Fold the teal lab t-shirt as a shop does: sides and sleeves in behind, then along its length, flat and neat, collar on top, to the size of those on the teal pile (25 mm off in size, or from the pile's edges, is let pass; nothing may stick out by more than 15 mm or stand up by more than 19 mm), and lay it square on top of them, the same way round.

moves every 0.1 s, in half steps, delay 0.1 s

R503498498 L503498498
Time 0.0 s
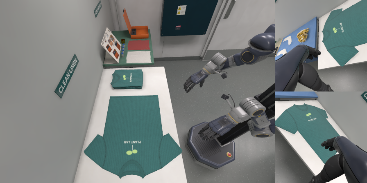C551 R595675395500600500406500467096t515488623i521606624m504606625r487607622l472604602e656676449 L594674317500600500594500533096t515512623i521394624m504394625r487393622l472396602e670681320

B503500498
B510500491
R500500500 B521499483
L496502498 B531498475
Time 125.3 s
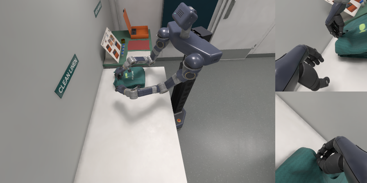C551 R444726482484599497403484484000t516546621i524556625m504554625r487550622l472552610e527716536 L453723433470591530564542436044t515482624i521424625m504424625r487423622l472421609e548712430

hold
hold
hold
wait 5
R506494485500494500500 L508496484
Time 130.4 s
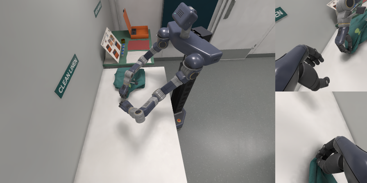C551 R459748436499600500444500417000t516546622i523557626m504555625r487554622l473555610e508708527 L468714384473590533558543430044t515482624i521424625m504424625r487423622l472421609e536703404

R501494504500488500500t499481503i498508500m500510500r500510500l500507500
R500488510500484500500t500492501i499503500m500504500r499506501
R500486513500482500500t500491500i500508500m500508500r500509500l500509500
R500486513498482501500t500499500i500503500m500502500r500503500l500505500
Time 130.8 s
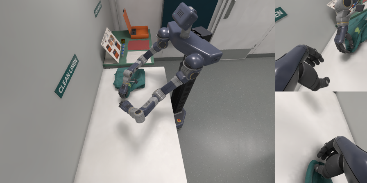C551 R459747437500600500453500412019t515529625i520563625m504564625r487563622l473563609e507707528 L468714384473590533558543430044t515482624i521424625m504424625r487423622l472421609e536703404

R500488510500482500500t500493500i500508500m500507500r500508500l500509500
R500488510500482500500t500498500i500503500m500503500r500503500l500504500
R500492513500482500500t500493500i500507500m500507500r500508500l500508500
R499496516499482498500t500498500i500502500m500502500r500502500l500503500
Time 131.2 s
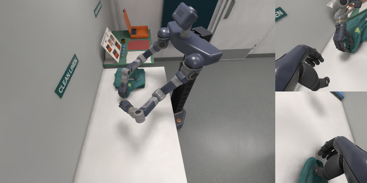C551 R459744440499600500467500405031t515524624i521570626m504570625r487570622l472572609e505704531 L468714384473590533558543430044t515482624i521424625m504424625r487423622l472421609e536703404

R499498516497482500500t500493500i500507500m500507500r500507500l500507500
R501500517498482501500t500497500i500502500m500502500r500502500l500502500
R501498517498482501500t500493500i500507500m500507500r500507500l500506500
R501498514500484500500
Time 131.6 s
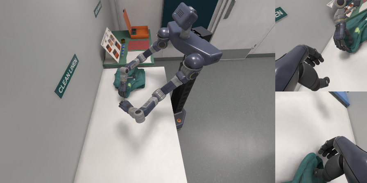C551 R458744443499600499481498402042t515518625i521575626m504575625r487576622l472578609e505704533 L468714384473590533557543430044t515482624i521424625m504424625r487423622l472421609e536703404

R499500508500490500500
hold
R503498500
hold
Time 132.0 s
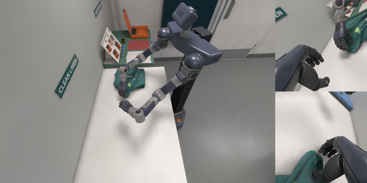C551 R458744444499600498486498401050t514515625i521579626m504579625r487580622l472581609e504703533 L468714384473590533558543430044t515482624i521424625m504424625r487423622l472421609e536703404

hold
hold
R508502501
R515504503
R519506505497500500500
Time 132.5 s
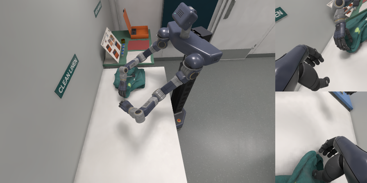C551 R459744444499600498485498401050t514515625i521579626m504580625r487580622l472581609e505704534 L468714384473590533558543430044t515482624i521424625m504424625r487423622l472421609e536703404

R518506504e509506508
R512508503
R507510502
R506512501
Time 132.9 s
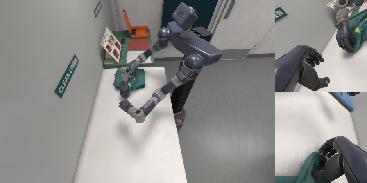C551 R462746445499600497485497401050t514515625i521579626m504580625r487580622l472581609e508706535 L468714384473590533558543430044t515482624i521424625m504424625r487423622l472421609e536703404

R504512502
R504510505
R505510504
R504510502498500501500
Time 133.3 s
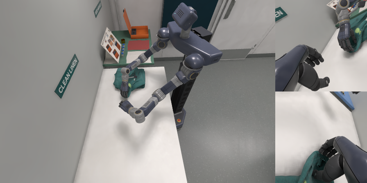C551 R462749446500600497485497401050t514515625i521580626m504580625r487580622l472581609e509707535 L468714384473590533558543430044t515482624i521424625m504424625r487423622l472421609e536703404

R504510502
R504506502
hold
Rt501499500
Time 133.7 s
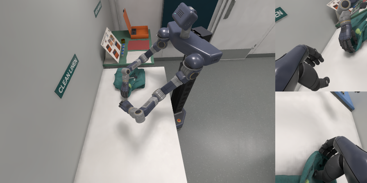C551 R463751446499600497485496401050t514515625i521580626m504579625r487580622l472581609e510707536 L468714384473590533557543430044t515482624i521424625m504424625r487423622l472421609e536703404

Ri501499500
Rt501501500r500497500l500497500
Rt501508500i500496500m500498500r500494500l500495500
R501502502t501516498i499493499m500496499
Rt502522496i499490499m500494499
Rt501515497m500495499r500497500l500497500
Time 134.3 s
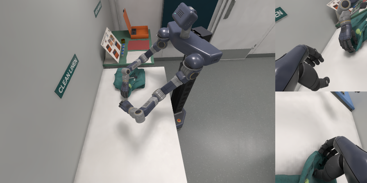C551 R463751446499600497485497401042t515520624i521576625m504578625r487575622l472577609e510707536 L468714384473590533557543430044t515482624i521424625m504424625r487423622l472421609e536703404

R502500499t501506499m500496500r500496500l500496500
Rt500497501i501500500m500498500r500498500l500498500
Rt499490502i500503501m500500501r500501500l500501500
R503500500t499487502i500505501m500502501r500503500l500503500
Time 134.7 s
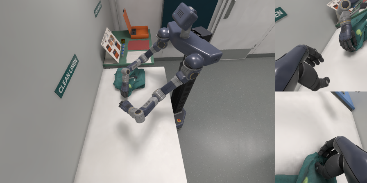C551 R463751446499600497485497401023t516533622i521569625m504573624r487571622l472573609e510707536 L468714384473590533558543430044t515482624i521424625m504424625r487423622l472421609e536703404

Rt499488502r500503500
hold
Rt500499500i500499500r500498500l500498500
Rt500502500r500496500
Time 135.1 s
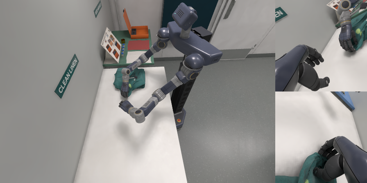C551 R463751446499600497485497401039t515520624i521574626m504574625r487574622l472576610e510708535 L468714384473590533558543430044t515482624i521424625m504424625r487423622l472421609e536703404

Rt501507499i500497499m500499500r500494500l500494500
Rt501511498i500495499m500497499
Rt501515497i500493499m500496499
Rt502521494i500489498m500494499r500498500
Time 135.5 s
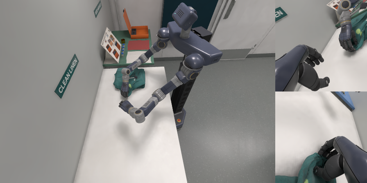C551 R463751446499600497485497401028t516528623i521570625m504573625r487569622l472571610e510708536 L468714384473590533558543430044t515482624i521424625m504424625r487423622l472421609e536703404

Rt502522492i500487496m500493498r500498500l501498500
Rt502518493i500488497m500492499r500497500l501497500
Rt501511496i500492498m500493499r500496500l500495500
Rt501510497i500491498r500496500
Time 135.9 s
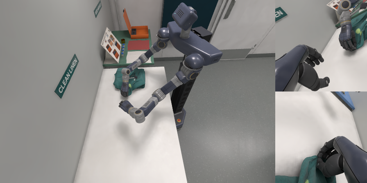C551 R463751446499600497485497401002t517546618i521560623m504566623r487567622l473569610e510708535 L468714384473590533558543430044t515482624i521424625m504424625r487423622l472421609e536703404

Rt501510496i499490497m500495499r500495500l500496500
Rt501511495i499488496m500495499r500496500l500496500
Rt501512495m500495499r500496500l500496500
Rt501513494i500487496
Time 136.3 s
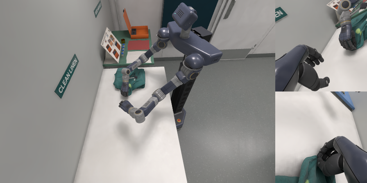C551 R463751446499600497485497401000t517547619i521561624m504561623r487561622l472564610e510708535 L468714384473590533558543430044t515482624i521424625m504424625r487423622l472421609e536703404

Ri500486496m500496499r500498500l500498500
Rt501514494i499485495m501496499r500498500l500498500
Ri499485495m501495499r500498500
Rt502515493i499485495r500498500l501498500
Ri499484494m500494498r500498500l501498500
Rt502516492i499483494r500498500
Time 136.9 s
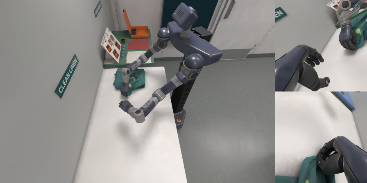C551 R463751446499600497485496401000t516548620i522560625m504558624r487557622l473559610e510708536 L468714384473590533558543430044t515482624i521424625m504424625r487423622l472421609e536703404

Rm500494498l500498500
hold
Rt502517492i498483494m500494498r500498500
Rl500499500
Ri497483493
Rt502518491m501493498r500498500l500498500
Ri498482493
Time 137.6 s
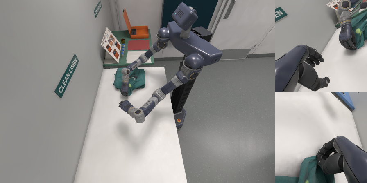C551 R463751446499600497486496401000t515548620i521559626m504558624r487554622l472556610e510708536 L468714384473590533557543430044t515482624i521424625m504424625r487423622l472421609e536703404

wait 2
Rt503519490m500492496
R501494502l500499500
R504476505500502500500m500492497
R506460508497506500500
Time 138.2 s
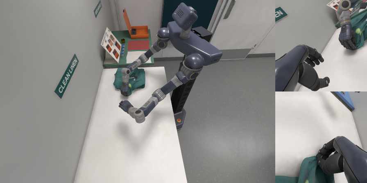C551 R463751446499600497486497401000t516548621i522558626m504557624r487553622l472554610e510707536 L468714384473590533558543430044t515482624i521424625m504424625r487423622l472421609e536703404

R506450511496506501500i498482492r500499500
R507448512496506501500
R507446515497508500500e495490516
R506446518497508500500e496488518
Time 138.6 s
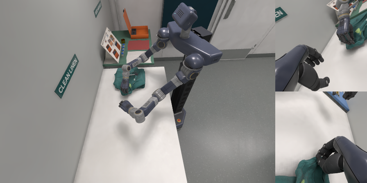C551 R464741448498600494481494402000t516551619i523554624m503556625r487552622l472554610e511707538 L468714384473590533557543430044t515482624i521424625m504424625r487423622l472421609e536703404

R505446519496508501500t503515492i497487495
R505446524496510501500 L499498506t500501500i500499500m500499500
R506446531496512501500 L490492523
R505446536494514502500t503515492i497485493m501492496r500499500l500499500 L481486537r500499500l500499500
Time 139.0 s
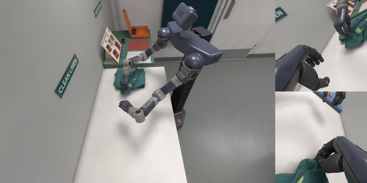C551 R465729452497600491474491404000t515553619i523555625m503556625r487552622l472554610e512706542 L467714384473590533558543430044t515482624i521424625m504424625r487423622l472421609e536703404

R505446544494514502500 L475486544497500500500t500501500i500499500e489494526
R506448548494516502500 L472486549t500501500i500499500m500499500
R506452551494516502500 L471486555r500499500l500499500
R506454554494516502500e525500526 L472488556t500502500i500499500m500499500r500499500l500499500
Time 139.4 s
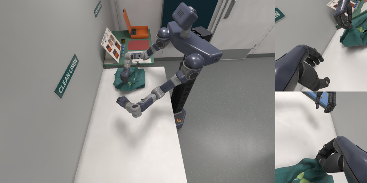C551 R465717461494599487464486408000t515553619i522555625m503556625r487551622l472553610e517706547 L462711394474591532558542430046t515483624i521423625m504423625r487422622l472420609e534702409

R505454556492518503500e528500527 L472490559i500499500m500499500
R505458556492518503500 L470492563499500498500i500498500m500499500r500499500l500499500
R507462555494516502500 L470496566m500499500r500499500l500499500
R507466555495516504500 L471498565t500501500m500499500r500498500l500498500
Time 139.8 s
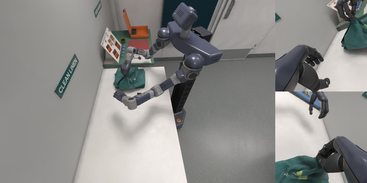C551 R466707473490598482452479415000t515553619i522555625m503556625r487551622l472553610e524707552 L455709407474591532558541429049t515485624i521422625m504421625r487421621l472419609e533702416

R506468554495516504500 L471500565498500501500m500499500l500499500
R506470554495516504500 L471504565t500502500i500499500m500499500l500499500
R506472554495516504500 L473506563499500498500m500499500
R507474552495516504500 L476508564i500499500m500499500r500499500l500499500e497492530
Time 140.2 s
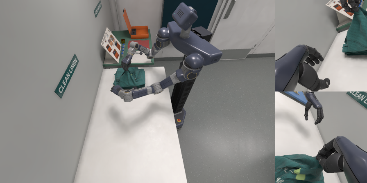C551 R467699487484597479441474423000t515553619i522555625m503556625r487551622l472553610e533709555 L447710423475592531558540429051t515486624i521420625m504420625r487419621l472418609e533701423

R506476551495516504500 L479508561i500499500m500499500
R506480551496514505500 L481512557498498501500t501501500i500499500m500498500r500498500l500498500
R506482548496512505500e529502505 L480512553497498500500i500499500m500499500r500499500
R507484542495512504500 L483514551t500502500i500498500m500499500r500499500
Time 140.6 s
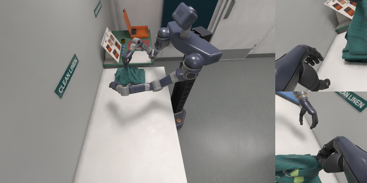C551 R467695497479595478435469431000t515553619i522555625m503556625r487551622l472553610e538711555 L442712435475592530559539429053t515487624i521419625m504419625r487418621l472417609e533700427

R505486539497512502500 L485512544i500499500m500499500
R504490532500510503500 L491510534
L497504515
R502498503 L502500503
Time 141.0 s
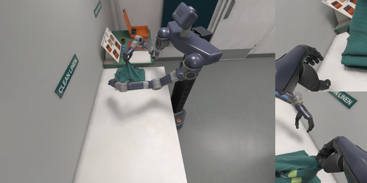C551 R468692506475594478430466437000t515553619i522555625m503556625r487551622l472553610e543711555 L438715445476593529559538429056t515489624i521418625m504418625r487418621l472415609e533699430

hold
hold
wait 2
L503498498
hold
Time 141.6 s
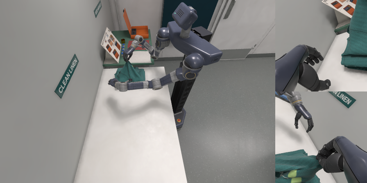C551 R468692507474594478430466438000t515553619i522555625m503556625r487551622l472553610e543711555 L438715446476593529559538429056t515489624i521418625m504418625r487418621l472415609e534699431

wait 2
R503498498498500501500 L504502512496502498500i500499500r500499500l500499500
L505506529494502495500t500501500m500499500
R503498500500500500500 L505510539492502493500
L506514541490502493500i500499500r500499500
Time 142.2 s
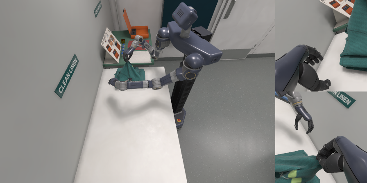C551 R468692507474594477430465438000t515553619i522555625m503556625r487551622l472553610e544712555 L439716449478594527559535427057t515489624i521417625m504418625r487417621l472414609e534699432

L507518542488502491500
L507520542488502491500t500501500i500499500m500499500r500499500l501499500
L508522544490504493500
L510524543490504493500i500499500r500499500
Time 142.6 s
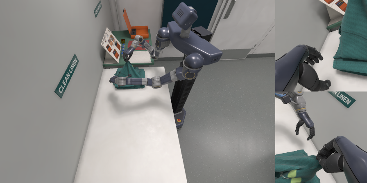C551 R468692507474594477430466438000t515553619i522555625m503556625r487551622l472553610e543712555 L440721459485597518560523423059t515490624i521417625m504416625r487416621l472414609e534698435

L511526542488504491500
L511526542488504491500t500501500i500499500m500499500r500499500l500499500
L511526537490504493500
L513526533491504494500t500501500i500499500m500499500r500499500
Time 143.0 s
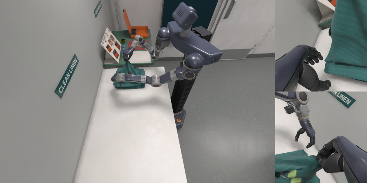C551 R468692507474594477430466438000t515553619i522555625m503556625r487551622l472553610e543712555 L442727468493599510558512420060t515491624i521416625m504416625r487415621l473413609e533696438

L511524527494504495500
L510522523494504495500
L507512512
hold
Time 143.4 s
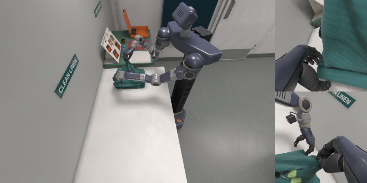C551 R468692507474594477430466438000t515553619i522555625m503556625r487551622l472553610e543712555 L444732474497600505557506418061t515491624i521415625m504415625r487415621l473412609e533695439

hold
L504498499
hold
L502500499
L493502498
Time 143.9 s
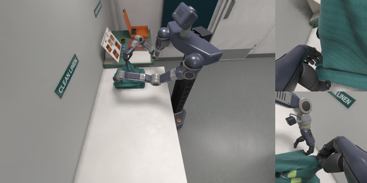C551 R468692507474594477430466438000t515553619i522555625m503556625r487551622l472553610e543712555 L444733474497600505556506418061t515491624i521415625m504415625r487415621l473412609e533695439

L482504496i500501500l500501500
L478506497
L479508496t500499500m500501500r500501500
L485512497
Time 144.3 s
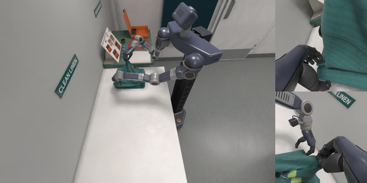C551 R467692507474594477430466438000t515553619i522555625m503556625r487551622l472553610e543712555 L440734474497600505556505418061t515491624i521416625m504415625r487415621l473413609e529690438

L492516499t500498500i500501500
L496520498t500499500
L499522498t500498500r500503500l500503500
L500522500t500500501r500501500l500501500
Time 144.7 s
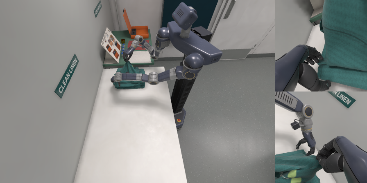C551 R468692507474594477430466438000t515553619i522555625m503556625r487551622l472553610e543712555 L437738474497600504556505418059t515490624i521416625m504416625r487415621l473413609e527688437

L502520499
L502512499
hold
Lt500501499i500501500r500502500l500502500
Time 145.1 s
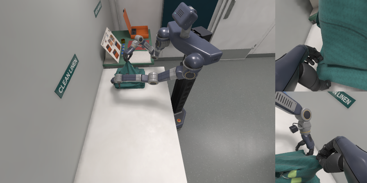C551 R468692507474594477430466438000t515553619i522555625m503556625r487551622l472553610e543712555 L437741474496600505556506418058t515490625i521417625m504417625r487417621l473414609e526688436

Lt501496499i500503500m500501500r500506500l500506500
Lt501489499i499507500m500503500
L505504496t501478497i499512499m500506500r500505500l500505500
L505502496t502472494i499517497m500510499r500504500l500504500
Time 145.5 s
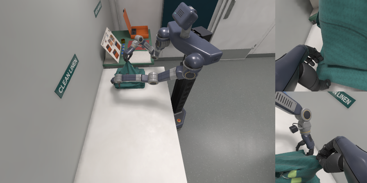C551 R468692507474594477430466438000t515553619i522555625m503556625r487551622l472553610e543712555 L437742474496600505556507418053t515486624i521419625m504418624r487421621l473419609e526688436

R503498498 L505502496i500516498m500511499r500506500l500506500
Lt501491498i500510499m500509500r500508500l500508500
L504502499t499503502m500506501r500509500l500508500
Lt499506503i500501500m500504501r500507500l500507500
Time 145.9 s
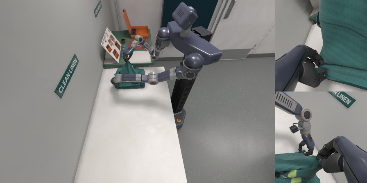C551 R468692507474594477430466438000t515553619i522555625m503556625r487551622l472553610e543712555 L436741474496600505556506418015t517461619i521435624m504428624r487428621l472426609e526688436

L504504499t499508503i500499501m500502501r500502500l500502500
L504504499t499508502i500496501r500498500l500498500
L504504499t499509502i500494501m500500501r500496500l500496500
L504504499t499505501i500497501m500502500r500499500l500499500
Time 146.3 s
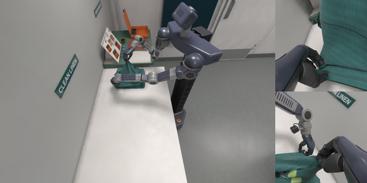C551 R468692507474594477430466438000t515553619i522555625m503556625r487551622l472553610e543712555 L436741475496600505556506418022t516469623i521435624m504430625r487433621l472431609e526687436

L503504500t500498500i500501500m500501500r500504500l500504500
Lt501489498i500506500m500502500l500505500
Lt502479494i500510498m500504499
L504504499t503472490i500514496m500506498r500502500l500502500
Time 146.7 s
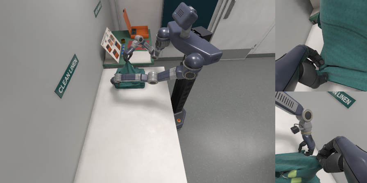C551 R468692507474594477430466438000t515553619i522555625m503556625r487551622l472553610e543712555 L436741475496600505556506418023t515471623i521435625m504432624r487434622l472432609e525686436

L503504500i500513496m500507498r500503500l500503500
Lm500507498r500503500
L504502499t502486494i499512496r500503500l500503500
Lt502485493i499513496m500506499r500503500l500503500
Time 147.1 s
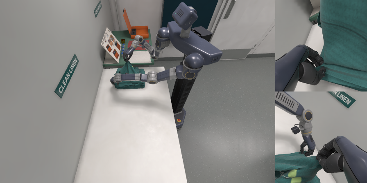C551 R468692507474594477430466438000t515553619i522555625m503556625r487551622l472553610e543712555 L435741475496600505556506418003t516456620i521440624m504436623r487438622l472436609e525685436

L504504499t502484493m500506499
L503504500m500507499r500502500l500502500
Lt502483492i499514495r500502500l500502500
L504504499t502482492m501507498r500502500
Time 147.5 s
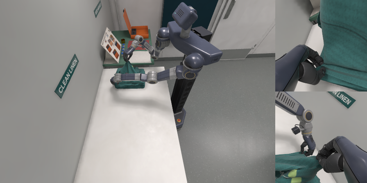C551 R468692507474594477430466438000t515553619i522555625m503556625r487551622l472553610e543712555 L435741476496600505556506418002t516456620i521440624m504438624r487440622l472439609e524685436

L503504500i499515495r500502500l501502500
L503504500
Lt503481491m500507498r500502500
Li500516494l500501500
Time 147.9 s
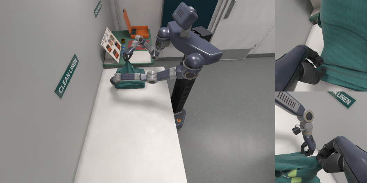C551 R468692507474594477430466438000t515553619i522555625m503556625r487551622l472553610e543712555 L435741476496600505556506418001t516456621i520440625m504440624r487443622l473441609e524684436

Ll500501500
Lm500507498
Lt502480490r500501500l500501500
L507504500499500498500
Li499516494l500501500
hold
Lt502479490
